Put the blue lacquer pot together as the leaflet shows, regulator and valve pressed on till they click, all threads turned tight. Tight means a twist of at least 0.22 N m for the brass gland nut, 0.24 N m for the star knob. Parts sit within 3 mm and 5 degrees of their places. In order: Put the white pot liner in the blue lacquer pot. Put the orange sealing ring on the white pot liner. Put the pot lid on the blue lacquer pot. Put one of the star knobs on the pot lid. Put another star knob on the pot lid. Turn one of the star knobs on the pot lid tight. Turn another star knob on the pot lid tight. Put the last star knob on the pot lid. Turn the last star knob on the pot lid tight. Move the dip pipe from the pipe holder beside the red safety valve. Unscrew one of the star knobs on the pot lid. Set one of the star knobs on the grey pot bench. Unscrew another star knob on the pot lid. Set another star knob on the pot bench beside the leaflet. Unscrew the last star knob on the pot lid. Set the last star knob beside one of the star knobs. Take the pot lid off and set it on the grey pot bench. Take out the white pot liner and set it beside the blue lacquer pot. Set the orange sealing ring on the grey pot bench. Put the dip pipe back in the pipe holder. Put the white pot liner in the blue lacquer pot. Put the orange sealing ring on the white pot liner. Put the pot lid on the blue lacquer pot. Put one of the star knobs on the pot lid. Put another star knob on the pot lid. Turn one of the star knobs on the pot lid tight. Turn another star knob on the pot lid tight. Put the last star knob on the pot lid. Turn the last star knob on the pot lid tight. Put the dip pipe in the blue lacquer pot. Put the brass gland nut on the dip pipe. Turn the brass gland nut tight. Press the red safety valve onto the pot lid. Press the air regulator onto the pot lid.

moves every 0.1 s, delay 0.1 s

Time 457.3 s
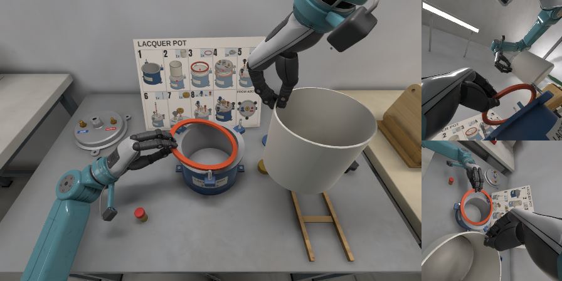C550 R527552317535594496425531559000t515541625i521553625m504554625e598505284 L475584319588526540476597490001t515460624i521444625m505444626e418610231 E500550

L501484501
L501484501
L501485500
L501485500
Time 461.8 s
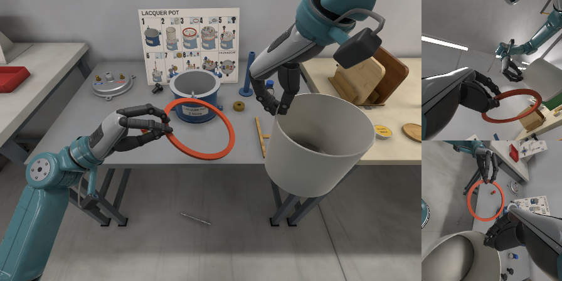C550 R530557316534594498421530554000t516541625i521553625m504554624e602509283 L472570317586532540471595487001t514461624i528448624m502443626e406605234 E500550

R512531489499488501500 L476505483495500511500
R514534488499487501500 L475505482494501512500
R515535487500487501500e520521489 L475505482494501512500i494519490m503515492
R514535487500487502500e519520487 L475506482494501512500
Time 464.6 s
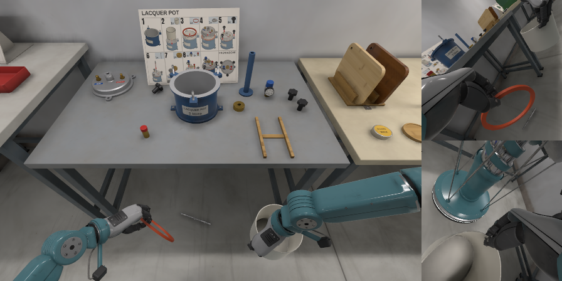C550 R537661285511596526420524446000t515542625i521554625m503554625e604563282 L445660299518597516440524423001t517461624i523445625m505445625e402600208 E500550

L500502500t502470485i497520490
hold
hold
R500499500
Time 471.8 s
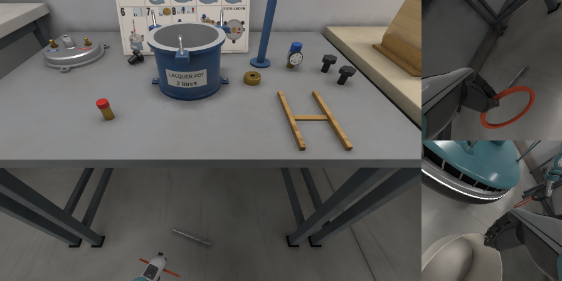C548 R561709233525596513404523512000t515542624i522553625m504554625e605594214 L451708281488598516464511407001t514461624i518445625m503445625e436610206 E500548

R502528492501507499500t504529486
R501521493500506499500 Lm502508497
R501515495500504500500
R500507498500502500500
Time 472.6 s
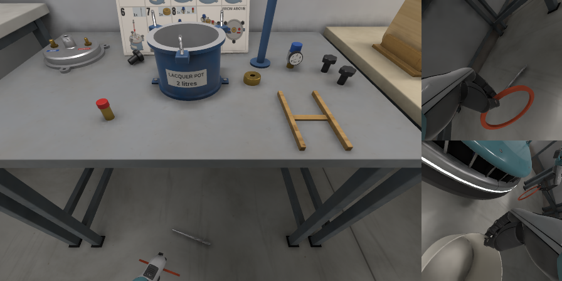C548 R562720230527596511405524521000t515542624i522553625m504554625e595600209 L451708281488598516464511407001t514461624i518445625m503445625e436610206 E500548

Lm501507496
hold
B501500500
B502499500
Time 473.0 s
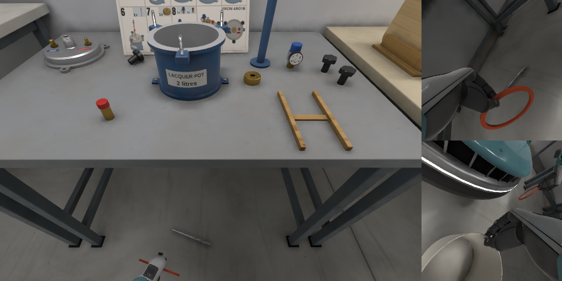C548 R562720230527596511405524521000t515542624i522553625m504554625e595600209 L451708281488598516464511407001t514461624i518445625m503445625e436610206 E500548

B503499500
B504498500
Rt505529486 B505497500
B506497500
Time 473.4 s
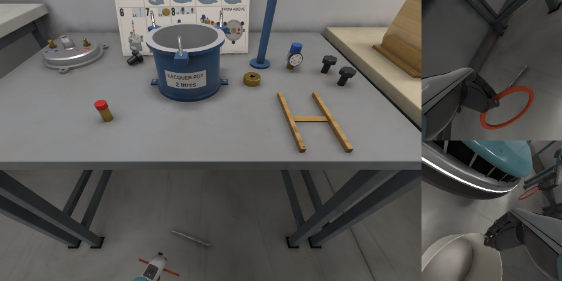C548 R562720230527596511405524521000t515542624i522553625m504554625e595600209 L451708281488598516464511407001t514461624i518445625m503445625e436610205 E500548

B507497500
B508496500
Lt503474489m501507497 B509495500
B510495500
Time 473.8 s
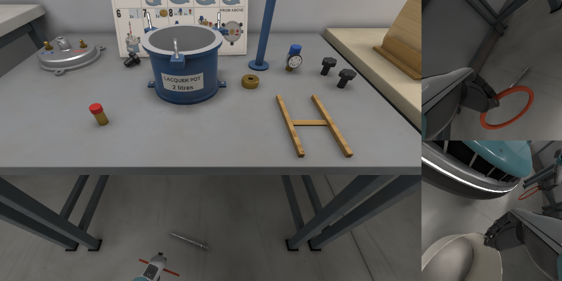C548 R562720230527596511405524521000t515542624i522553625m504554625e595600209 L451708281488598516464511407001t513461624i518445625m503445625e436610205 E500548

B511495500
B512495499
B513494499
B513494500
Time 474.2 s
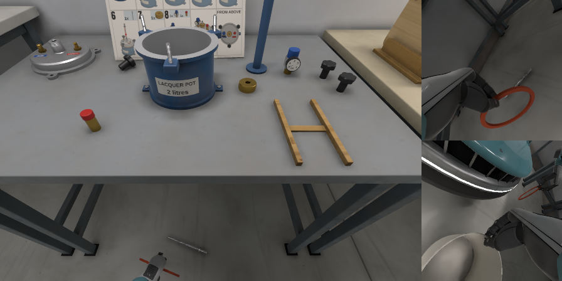C548 R562720230527596511405524521000t515542624i522553625m504554625e595600209 L451708281488598516464511407001t513461624i518445625m503445625e436610206 E500548

B514493500
B514493500
B515493500
B515493500
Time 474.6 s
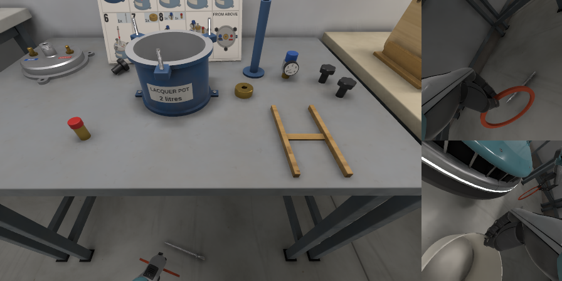C548 R562720230527596511405524521000t515542624i522553625m504554625e595600209 L451708281488598516464511407001t513461624i518445625m503445625e436610206 E500548

B515493500
B515493500
B515493499
B515493499
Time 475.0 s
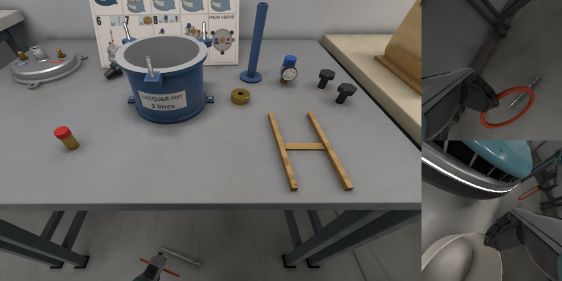C548 R562720230527596511405524521000t515542624i522553625m504554624e595600209 L451708281488598516464511407001t513461624i518445625m503445625e436610206 E500548

B515493500
B515493500
B515493500
B514493500
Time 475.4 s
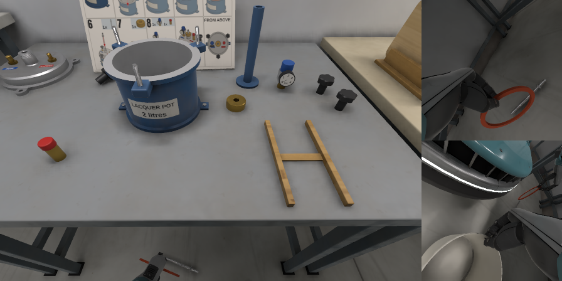C548 R562720230527596511405524521000t515542624i522553625m504554625e595600209 L451708281488598516464511407001t513461624i518445625m503445625e436610206 E500548

Rt506529486 B513493500
B513494500
B513494500
B512494500
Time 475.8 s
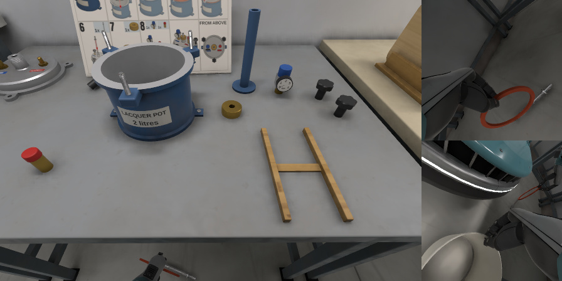C548 R562720230527596511405524521000t515542625i522553625m504554624e595600208 L451708281488598516464511407001t513461624i518445625m503445625e436610205 E500548

B511495499
B510495499
B509496500
B508496500
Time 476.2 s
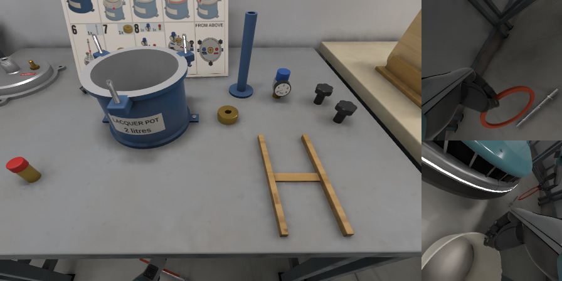C548 R562720230527596511405524521000t515542625i522553625m504554624e595600209 L451708281488598516464511407001t513461624i518445625m503445625e436610205 E500548

B507497500
B506497500
B505497500
B504498500
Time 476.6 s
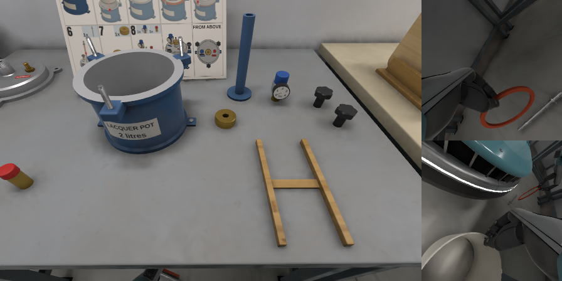C548 R562720230527596511405524521000t515542625i522553625m504554624e595600209 L451708281488598516464511407001t513461624i518445625m503445625e436610206 E500548

B503499500
hold
hold
hold
L500501500
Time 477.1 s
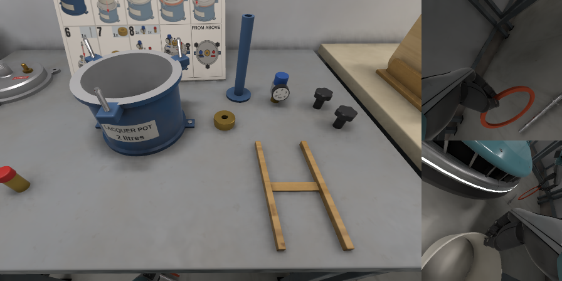C548 R562720230527596511405524521000t515542625i522553625m504554624e595600209 L451708281488598516464511407001t513461624i518445625m503445625e436610206 E500548

L500503500
L499505500
L499505500499500500500
L499505500
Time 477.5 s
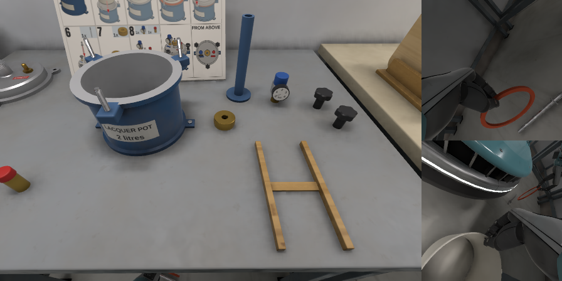C548 R562720230527596511405524521000t515542625i522553625m504554624e595600209 L451710281488598515464510407001t513461624i518445625m503445625e436610207 E500548

L500506500t502474488
L500506500
L499505500499501501500
L499505500
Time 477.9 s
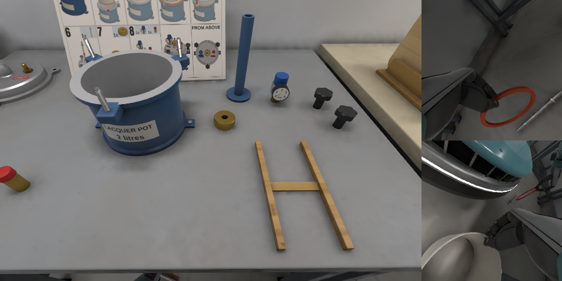C548 R562720230527596511405524521000t515542625i522553625m504554624e595600209 L451713281488598514464509407001t512461624i518445625m503444625e436610210 E500548

L499506500
L499506500
L499505500
L500505500
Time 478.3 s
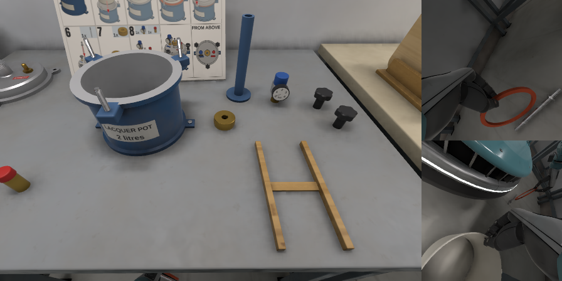C548 R562720230527596511405524521000t515542625i522553625m504554624e595600209 L450715281488598514463509407001t512461624i518445625m503444625e436611213 E500548

L500505500
L500505500
L500504500
hold
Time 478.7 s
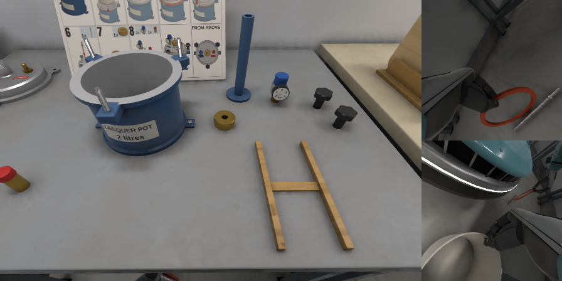C548 R562720230527596511405524521000t515542625i522553625m504554624e595600209 L450717281487598514463509407001t512461624i518445625m503444625e436611216 E500548

Rt506530485i497481491 Lt504474489m502509496
hold
hold
hold
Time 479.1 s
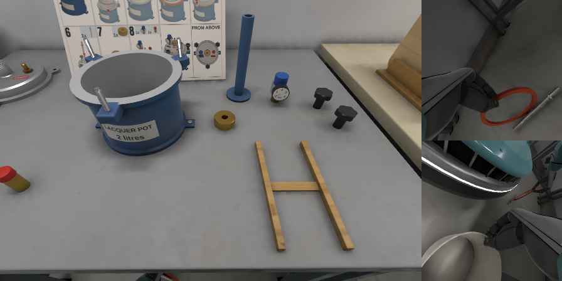C548 R562720230527596511405524521000t516542625i522553625m504554624e595600209 L450717281488598514463509407001t512461624i518445625m504444626e436611216 E500548

Lm501510495
hold
L501501500
hold
